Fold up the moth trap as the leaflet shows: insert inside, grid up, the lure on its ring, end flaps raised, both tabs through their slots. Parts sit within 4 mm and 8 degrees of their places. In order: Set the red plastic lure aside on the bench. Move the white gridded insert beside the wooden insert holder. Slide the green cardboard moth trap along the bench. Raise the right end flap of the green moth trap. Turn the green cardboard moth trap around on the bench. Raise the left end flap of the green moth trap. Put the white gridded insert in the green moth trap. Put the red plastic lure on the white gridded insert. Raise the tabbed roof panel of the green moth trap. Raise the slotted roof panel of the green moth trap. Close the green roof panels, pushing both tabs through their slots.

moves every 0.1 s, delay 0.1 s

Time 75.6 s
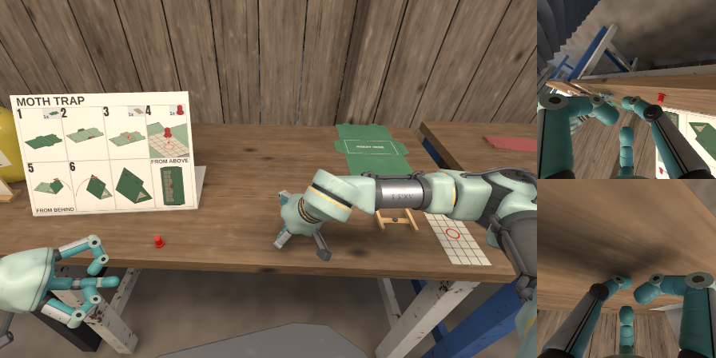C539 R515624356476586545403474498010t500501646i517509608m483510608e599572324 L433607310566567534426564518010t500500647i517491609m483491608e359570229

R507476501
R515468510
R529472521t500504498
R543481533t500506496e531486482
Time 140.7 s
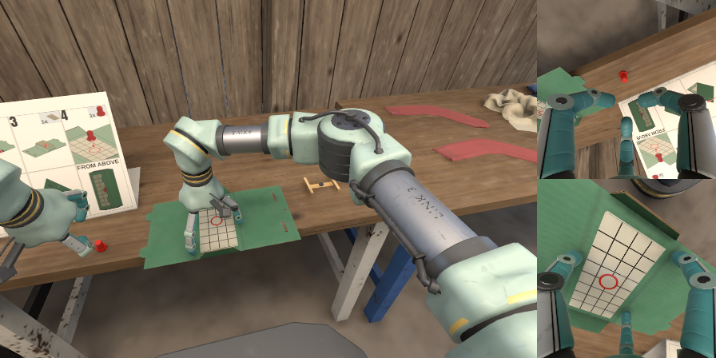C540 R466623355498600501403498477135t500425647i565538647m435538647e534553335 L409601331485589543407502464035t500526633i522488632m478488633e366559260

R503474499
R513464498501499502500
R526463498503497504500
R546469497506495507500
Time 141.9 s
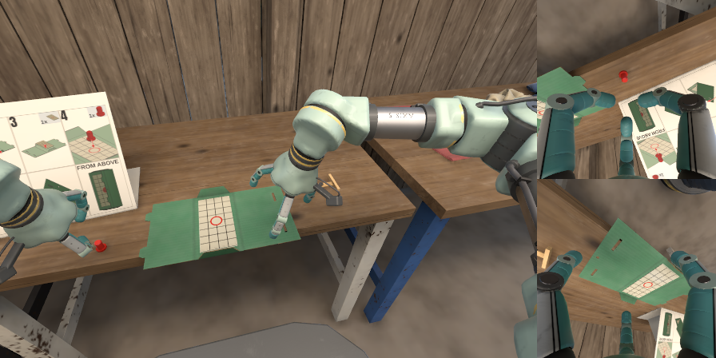C540 R512603353472594519410482459135t500425647i565538647m435537647e593546328 L409601331485589543407502464035t500526633i522488632m478488633e366560260

R571486495509493511500
R558488496507494509500
R543491497505496506500
R525494498503498503500
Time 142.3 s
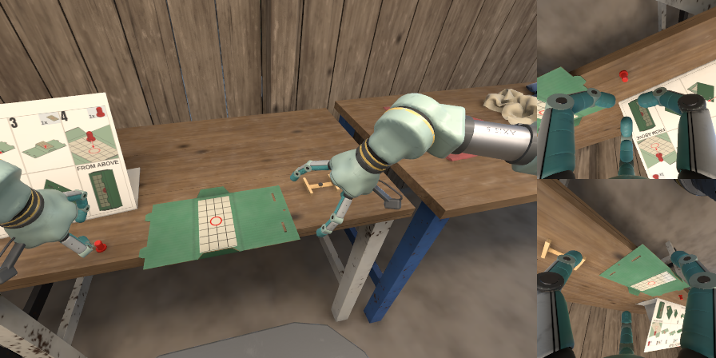C539 R533599352460588525416476451135t500425647i565538647m435537647e619549310 L408601332485589543407502464035t500526633i522488632m478488633e366560260

hold
hold
hold
hold
hold
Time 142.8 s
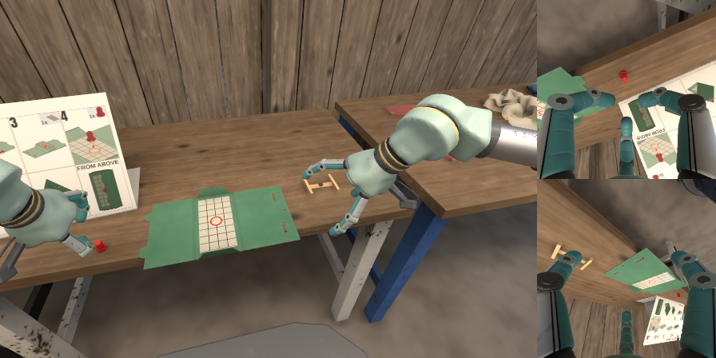C539 R537598352458587526417475449135t500425647i565538647m435537647e625550304 L409601332485589543407501464035t500526633i522488632m478488633e366560260

hold
hold
R499499499
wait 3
Rt500504500i497498500m504498500 L498509505498501497500
Ri496497500 L496519512497503493500
Rt500504500i496497500m504498500 L493533519494505488500
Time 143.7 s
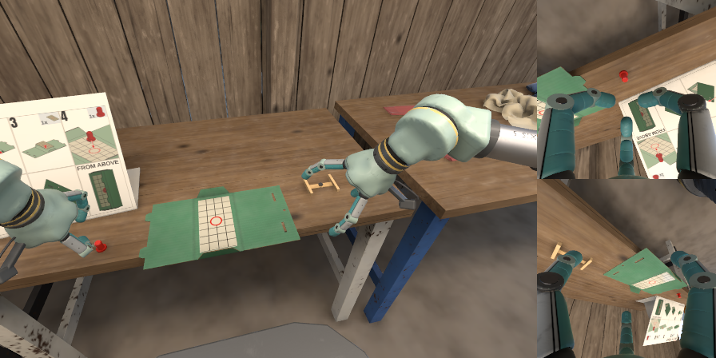C539 R537598352458587526417475449133t500425647i564538647m436537647e625550304 L408601332486589542407502464035t500526633i522488632m478487633e366560260

Rt500503500i496498500m503498500 L492540523493506486500
Ri498499500 L492537521494506487500
Rt500502500 L494529517496505489500
Rt500501500i497498501m504498501 L497517510
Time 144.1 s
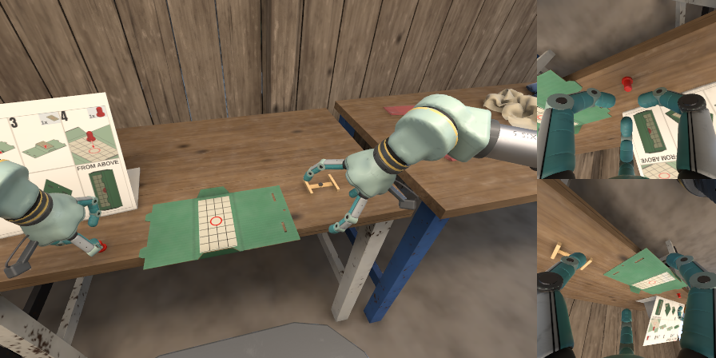C539 R537598352458587526417475449123t500430647i560534647m440535647e625550304 L407612338498593536406511468035t500526633i522488632m478487633e367568260

Rt500504500i491495501m509495501 L499507504499501497500
Rt500500499i498499500m502499500
Ri502501499m497501499
Rt500499500m495503499
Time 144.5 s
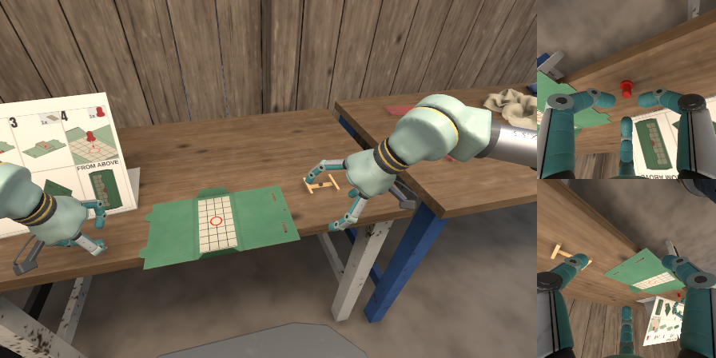C539 R537598352458587526417475449113t500433647i555532647m446531647e625550304 L406618341507594534406517471035t500526633i522488632m478487633e368571261

hold
L500502499
L500509499
L500514499
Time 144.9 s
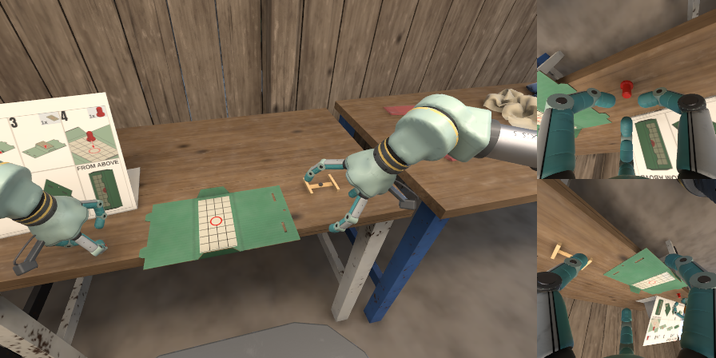C539 R537598352458587526417475449119t500432647i558534646m442534646e625550304 L406618341507594534406517471035t500526633i522488632m478487633e368571261

L500515499
L500514500
L500513500
L500511499
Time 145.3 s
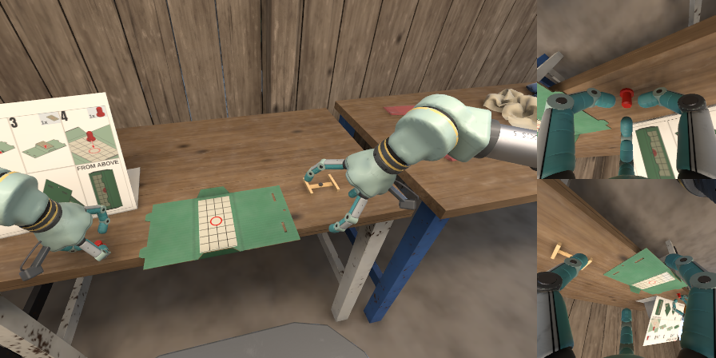C539 R537598352458587526417475449119t500432647i558534646m441534646e625550304 L406623341507594534406517471035t500526633i522488632m478487633e368573260

hold
hold
hold
Lt500496500i496502500m504502500
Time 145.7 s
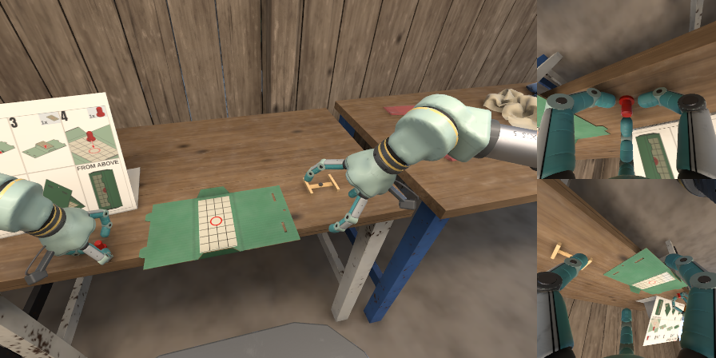C539 R537598352458587526417475449119t500432647i558534646m441534646e625550304 L406626342507594534406517471035t500526633i522488632m478487633e368575260

Lt500495500
Li496502500m504502500
Lt500496500i496502500m504503500
Lt500497500i496502500m504503500
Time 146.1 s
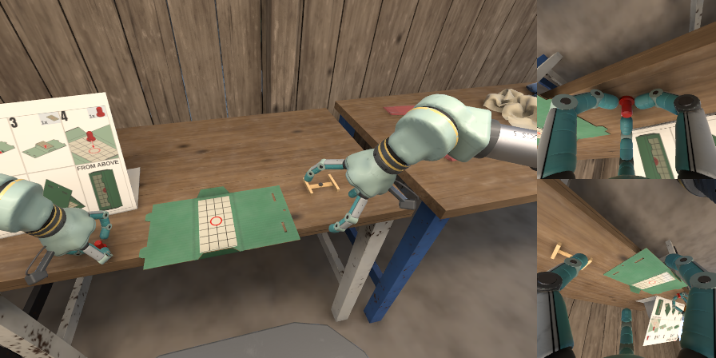C539 R537598352458587526417475449119t500432647i558534646m441534646e625550304 L406626341507594534406517471026t500521633i518490632m482489633e368575260

Lt500497500i496502500m504503500
Lt500496500i496502500m505502500
Lt500496500i496503500m505502500
Lt500496500i496503500m505502500
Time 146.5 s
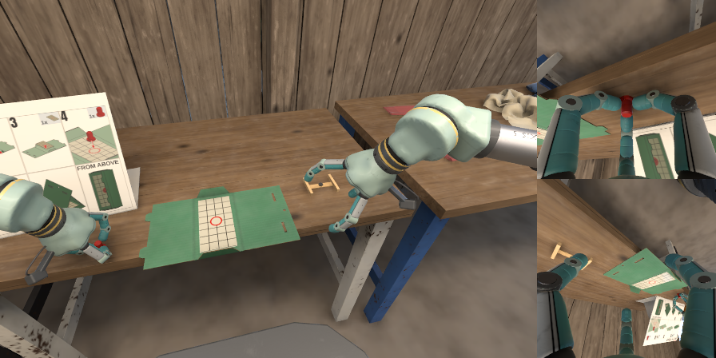C539 R537598352458587526417475449119t500432647i558534646m441534646e625550304 L406626341507594534406517471016t500517633i514492633m487492633e368575260

Lt500496500i496503500m505503500
Lt500500499i498501499m502501498
Lt500498497i496502496m504503496
Lt500496496i493504494m507504494
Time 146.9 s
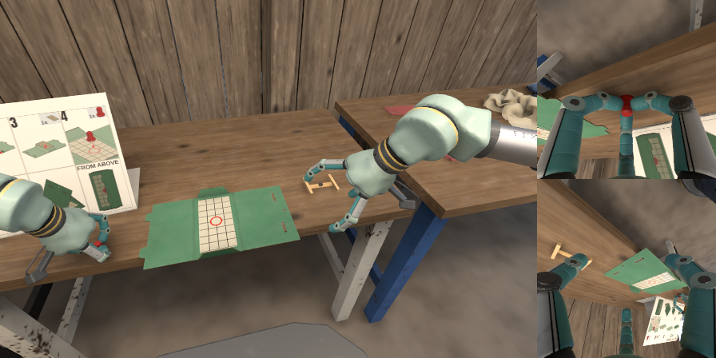C539 R537598352458587526417475449119t500432647i558534646m441534646e625550304 L406626341507594534406517471012t500515633i512493633m489494633e368575260

Lt500495497
Lm506503496
Lm505503497
hold
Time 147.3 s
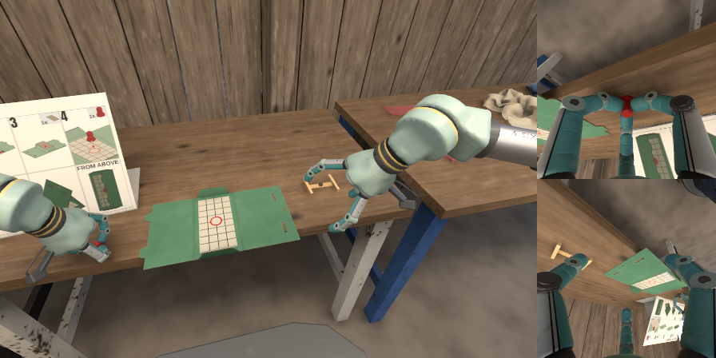C539 R537598352458587526417475449119t500432647i558534646m441534646e625550304 L406626341507594534406517471011t500515632i512493632m490494631e368575260

hold
L500495499
L501489499
L501477500
L505467500
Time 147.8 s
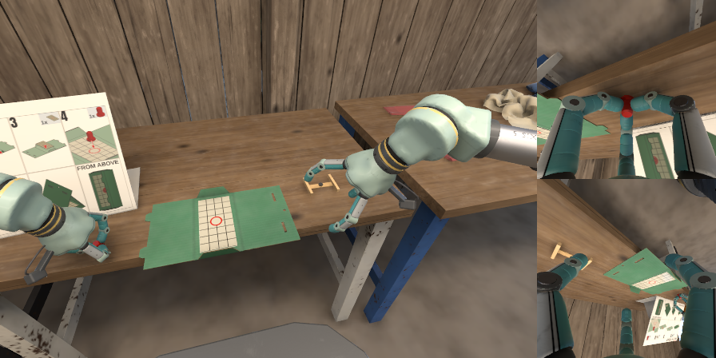C539 R537598352458587526417475449119t500432647i558534646m441534646e625550304 L406625341507594533406517471010t500515632i512494632m490494632e368574260

L520464502501502500500
L538468505502503501500
L556474508504505502500
L566479509504506503500
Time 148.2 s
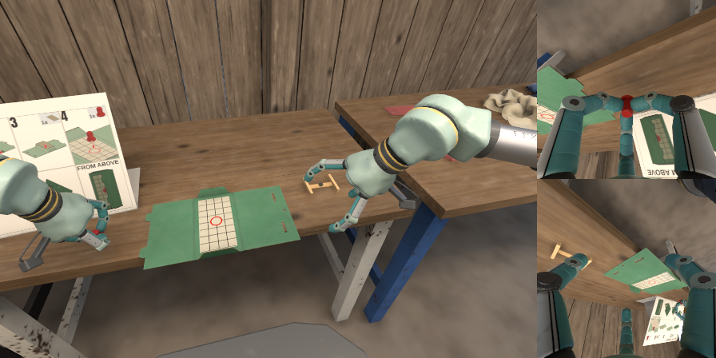C539 R537598352458587526417475449119t500432647i558534646m441534646e625550304 L411615342507594534405517473010t500515632i512494632m490494632e369570264

L572481510505506503500
L574482510505506503500
L574482510505507502500
L574482509505507502500e544488548
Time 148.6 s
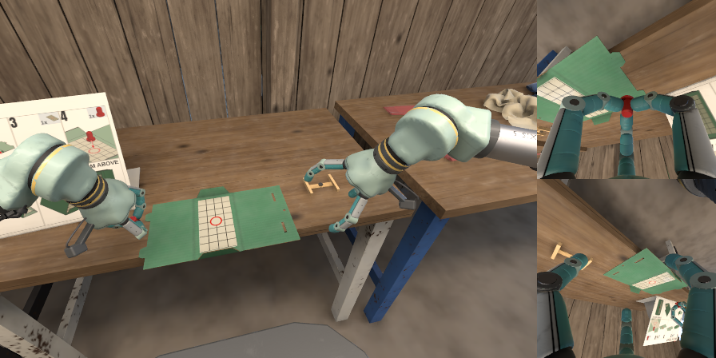C539 R537598352458587526417475449119t500432647i558534646m441534646e625550304 L433609346506592539403515480010t500515632i511494632m490494632e378568278

L572483509504507502500
L567484508504506502500
L554487507504505502500i494505495
L540490504
